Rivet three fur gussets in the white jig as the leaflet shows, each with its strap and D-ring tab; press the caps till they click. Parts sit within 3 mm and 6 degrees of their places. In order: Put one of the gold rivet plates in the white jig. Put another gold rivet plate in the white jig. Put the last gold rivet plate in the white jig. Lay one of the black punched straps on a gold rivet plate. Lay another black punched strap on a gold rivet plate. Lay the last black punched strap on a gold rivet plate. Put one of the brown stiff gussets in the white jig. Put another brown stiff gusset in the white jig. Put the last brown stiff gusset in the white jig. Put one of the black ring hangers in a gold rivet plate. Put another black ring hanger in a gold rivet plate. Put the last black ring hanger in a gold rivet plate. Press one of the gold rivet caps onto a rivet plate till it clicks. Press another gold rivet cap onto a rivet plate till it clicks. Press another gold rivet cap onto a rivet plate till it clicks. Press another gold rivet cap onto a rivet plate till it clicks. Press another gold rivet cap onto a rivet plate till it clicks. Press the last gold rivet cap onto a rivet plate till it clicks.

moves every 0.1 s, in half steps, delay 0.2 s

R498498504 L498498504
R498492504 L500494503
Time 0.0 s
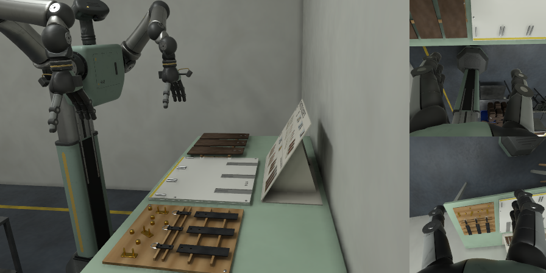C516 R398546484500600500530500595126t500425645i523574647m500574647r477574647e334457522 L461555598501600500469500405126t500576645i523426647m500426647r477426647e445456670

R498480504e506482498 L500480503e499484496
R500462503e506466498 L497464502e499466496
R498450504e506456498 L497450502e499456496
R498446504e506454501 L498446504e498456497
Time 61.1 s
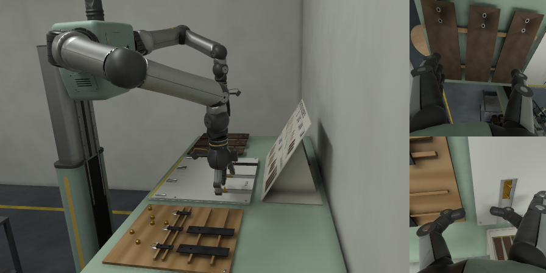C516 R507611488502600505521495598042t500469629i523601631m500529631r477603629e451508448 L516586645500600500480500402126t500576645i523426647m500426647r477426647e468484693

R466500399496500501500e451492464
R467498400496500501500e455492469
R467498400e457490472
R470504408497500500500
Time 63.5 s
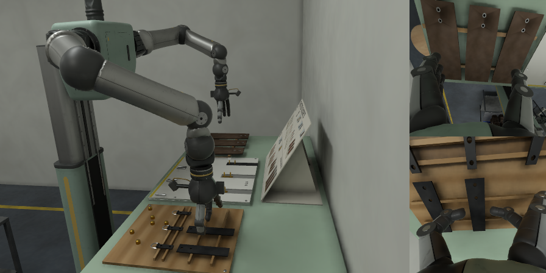C516 R495617446501600500520499598042t500469629i523601631m500529631r477603629e432506433 L516586645500600500480500402126t500576645i523426647m500426647r477426647e468484693

hold
hold
hold
Rt500504500i500502498m500496500
Rt500506500m500495500
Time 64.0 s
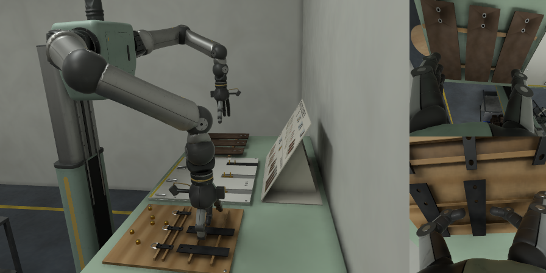C516 R495620446501600500520499598042t500469629i523601631m500529631r477603629e432508434 L516586645500600500480500402126t500576645i523426647m500426647r477426647e468484693

Rm500495500
Rt500504500m500495500
Rm500495500
Rt500502500m500495500
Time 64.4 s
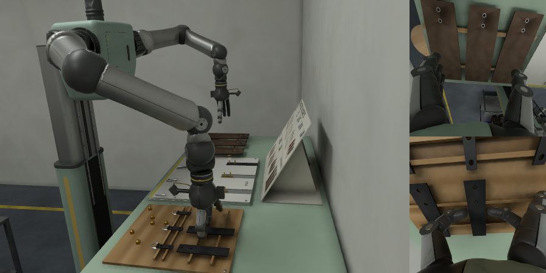C516 R495620446501600500520499598033t500474629i523600632m500524631r477603629e432508434 L516586645500600500480500402126t500576645i523426647m500426647r477426647e468484693

Rt500503500m500495500
Rt500504500m500495500
Rt500500499m500499499
Rt500502498i500502498m500496498r500499501
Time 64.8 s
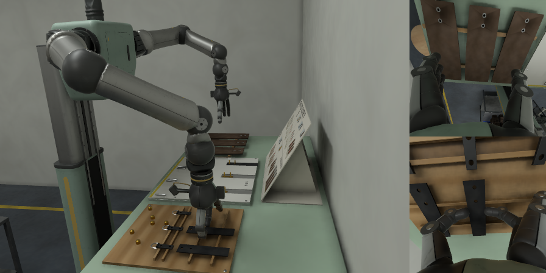C516 R495620446501600500520499598026t500476630i523600632m500519631r477603629e432508434 L516586645500600500480500402126t500576645i523426647m500426647r477426647e468484693

Rt500503497i500499501m500494496r500496503
Rt500505498i500497503m500492497r500494505
R498492501t500505497i500495504m500492496r500494505
R498480501t500506497i500494504m500491496r500494505
R500468503i500494504m500490496r500494505
R501462509i500493504r500493505
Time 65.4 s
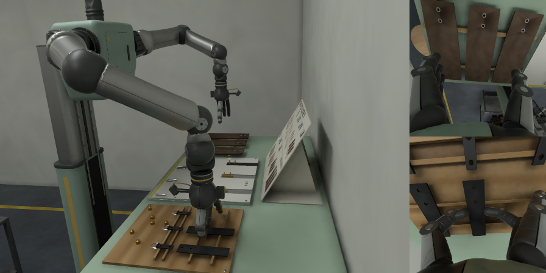C516 R495620446501600500520499598025t500476629i523597634m500519631r477597634e432508434 L516586645500600500480500402126t500576645i523426647m500426647r477426647e469484693

R505464521i500493504
R509474536502500499500i500493504
R514486557503500500500i500493504
R521494576504502499500i500493504e541500522
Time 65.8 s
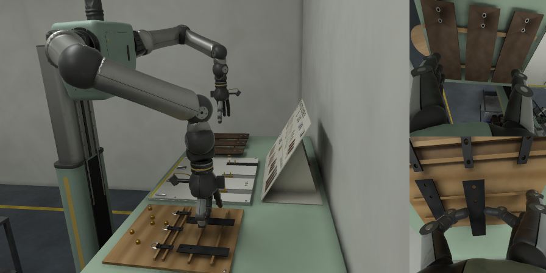C516 R496612450502600501520499598025t500476629i523587640m500518631r477587641e432504433 L516586645500600500480500402126t500576645i523426647m500426647r477426647e468484693

R527498592504500499500
R529496598504500499500
R527498602504500499500
R528498603504500499500
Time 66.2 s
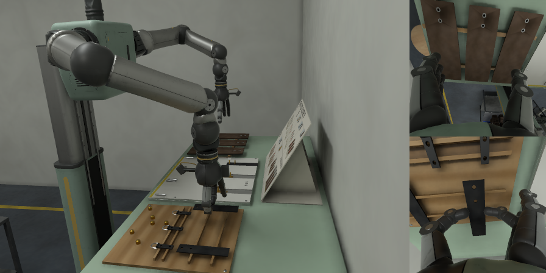C516 R500611464502600503520497598025t500476629i523580644m500518631r477586642e438505437 L516586645500600500480500402126t500576645i523426647m500426647r477426647e469484693

R529500600504500499500
R529498600506500498500e553510548
R529498600e551508552
R530498602504500499500e555510562
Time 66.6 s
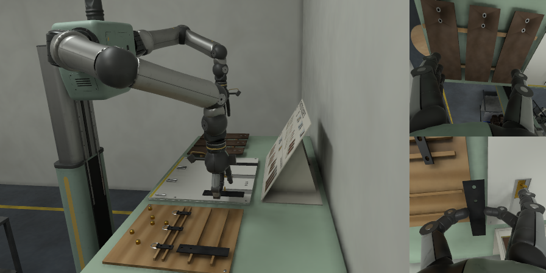C516 R507611489502600507520493598025t500476629i523579645m500518631r477586642e451508448 L516586645500600500480500402126t500576645i523426647m500426647r477426647e468484693

R528500603504500499500
R529498600505500496500
R528498599505500496500
R528498599504500499500
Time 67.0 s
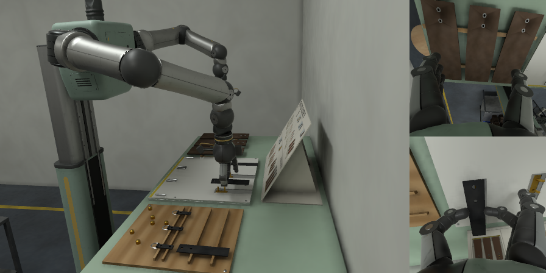C516 R513611509502600509520490597025t500476629i523579645m500518631r477586642e460510458 L516586645500600500480500402126t500576645i523426647m500426647r477426647e468484693

R527500594504500499500
R525504588506502498500
R517514564e522510558
R507522530
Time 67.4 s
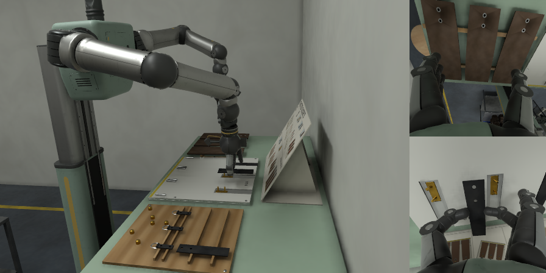C516 R519611531503599513520487597025t500476629i523579645m500518631r477586642e468513473 L516586646500600500480500402126t500576645i523426647m500426647r477426647e468484693

R499518506
R496508498
R498500497
hold
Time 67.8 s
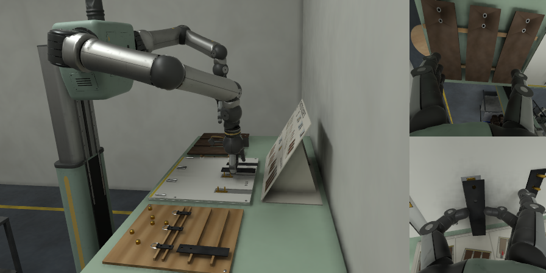C516 R522615540504599514521485597025t500476629i523579645m500518631r477586642e471516481 L516586646500600500480500402126t500576645i523426647m500426647r477426647e469484693

hold
R496500498499500498500
R498504497
R498506497
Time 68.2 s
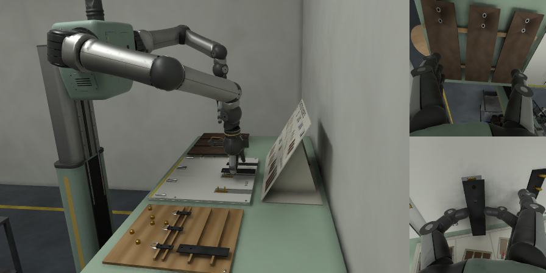C516 R522615540504599514521485597025t500476629i523579645m500518631r477586642e471516481 L516586646500600500480500402126t500576645i523426647m500426647r477426647e468484693

R498504497
R496508498
R496512498
R497514500
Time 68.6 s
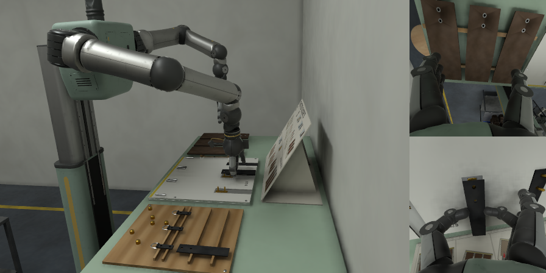C516 R522616540504599514521486597025t500476629i523579645m500518631r477586642e471516481 L516586645500600500480500402126t500576645i523426647m500426647r477426647e468484693

R497512500
R497508500
hold
hold
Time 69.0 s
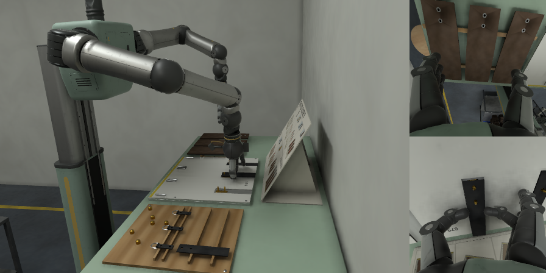C516 R522620540504599514521486597025t500476629i523579645m500518631r477586642e471518482 L516586646500600500480500402126t500576645i523426647m500426647r477426647e468484693

hold
hold
R498498497
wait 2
Rt500506498i500499500m500489494
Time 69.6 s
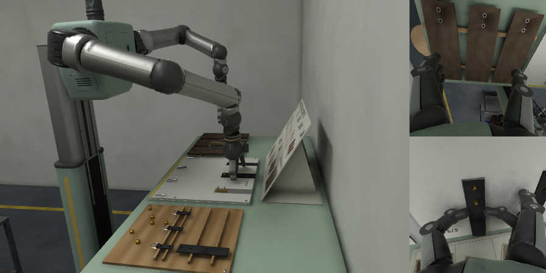C516 R522620540504599514521486597025t500476629i523579645m500519631r477586642e470518482 L516586646500600500480500402126t500576645i523426647m500426647r477426647e468484693

hold
hold
Rt500503499m500495498r500501499
Rt500500499i500501500m500500501r500501500
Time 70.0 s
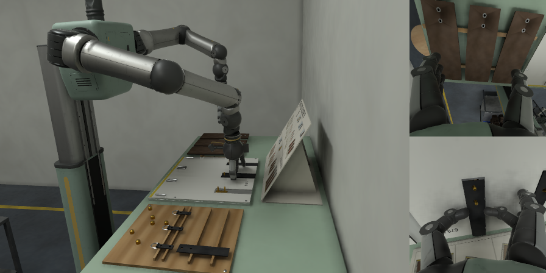C516 R522620540504599514521486597025t500475630i523578645m500518631r477586642e470518482 L516586646500600500480500402126t500576645i523426647m500426647r477426647e468484693

Rm500501501
Rt500499500m500501500r500501499
Rt500498500m500502499
Rt500496500i500511494m500506499r500508494
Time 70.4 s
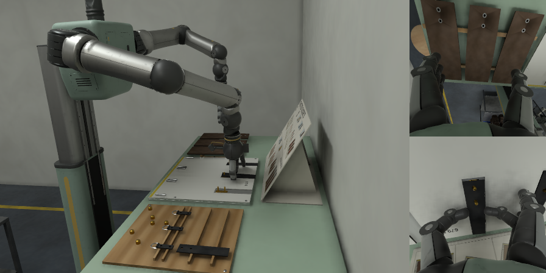C516 R522620540504599514521486597026t500475629i523579645m500519632r477586642e470518482 L516586645500600500480500402126t500576645i523426647m500426647r477426647e468484693

Rt500493500i500514492m500509499r500512491
Rt500493500i500514492m500508500r500512491
Ri500511492r500509493
Rt500496500i500508494r500506495
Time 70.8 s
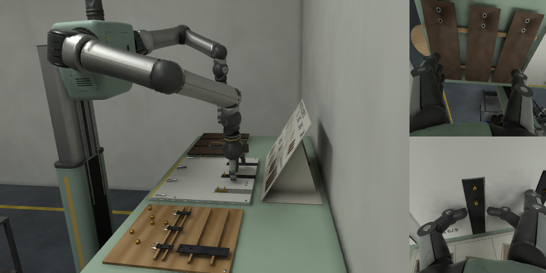C516 R522620540504599514521486597037t500471629i523590639m500525631r477594636e470518482 L516586645500600500480500402126t500576645i523426647m500426647r477426647e468484693

Rt500497500i500508493r500504497
Rt500497501
R496498498i500504496r500501499
R496496498i500503497
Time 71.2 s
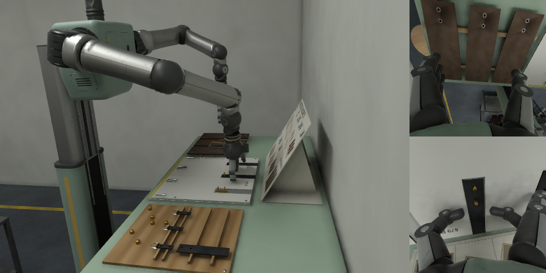C516 R522620540504599514521486597044t500467628i523599632m500528631r477602629e470518482 L516586645500600500480500402126t500576645i523426647m500426647r477426647e468484693

R498496497i500504497
R499496498t500501500i500504496r500503497
Rt500502500i500503497r500503498
Rt500504500i500501499
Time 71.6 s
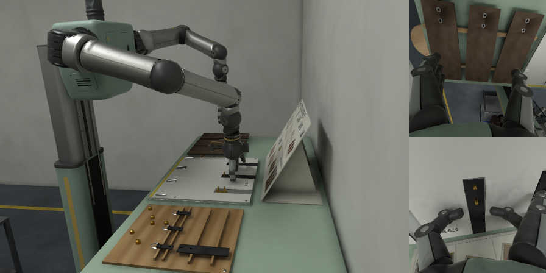C516 R522620539504599514521486597045t500466629i523601631m500528631r477600632e470518482 L516586645500600500480500402126t500576645i523426647m500426647r477426647e468484693

Rr500502498
R497492500
R497478500
R495466489
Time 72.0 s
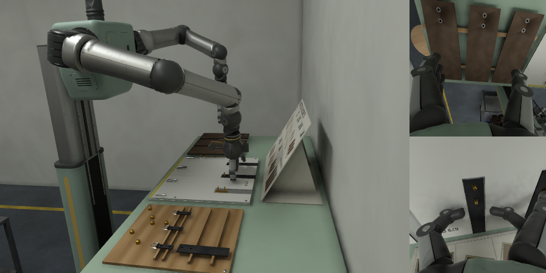C516 R522619540504599514521486597042t500469629i523603629m500528631r477602630e470518482 L516586645500600500480500402126t500576645i523426647m500426647r477426647e468484693

R489458471
R482462444
R475478422497500500500
R470494405496500501500
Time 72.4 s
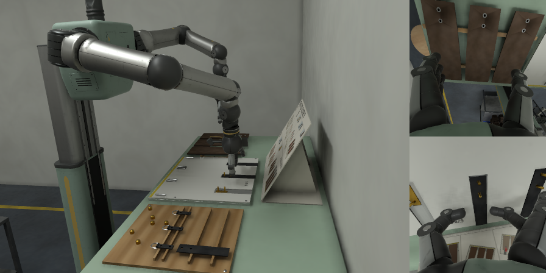C516 R521612536505599514521486597042t500469629i523603629m500528631r477602629e470515477 L516586646500600500480500402126t500576645i523426647m500426647r477426647e468484693

R470498401497500502500e468484439
R469500399497500502500
R469498399497500502500
R466500396496500501500
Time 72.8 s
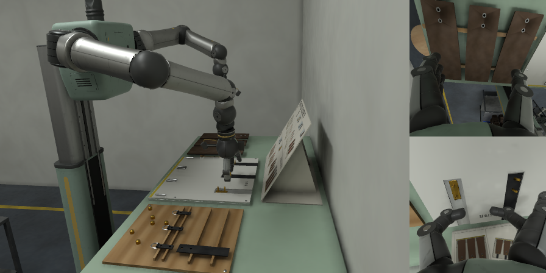C516 R514611513504599511521489597042t500469629i523603629m500528631r477602629e461510459 L516586645500600500480500402126t500576645i523426647m500426647r477426647e468484693

R467498398496500501500
R468498395
R470498398497500502500e458484459
R469500396496500501500e457484462
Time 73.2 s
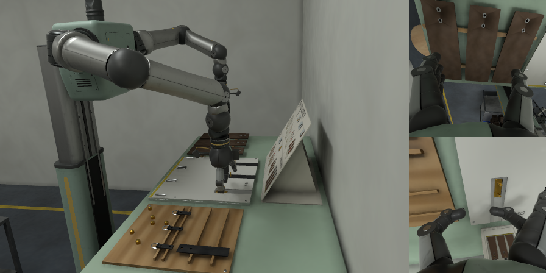C516 R509611493504600508521491597042t500469629i523603629m500528631r477602629e452509449 L516586645500600500480500402126t500576645i523426647m500426647r477426647e468484693

R470500401496498501500e454488464
R467500398e452490465
R467498398496500501500e456490470
R469498399e462492476
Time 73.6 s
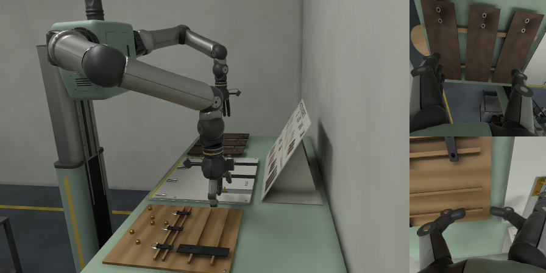C516 R503611470503600506520494598042t500469629i523603629m500528631r477602629e442506440 L516586645500600500480500402126t500576645i523426647m500426647r477426647e468484693

R469498396496500501500e465492479
R469498396496500501500e467492482
R467498398496500501500
R470502405496500501500
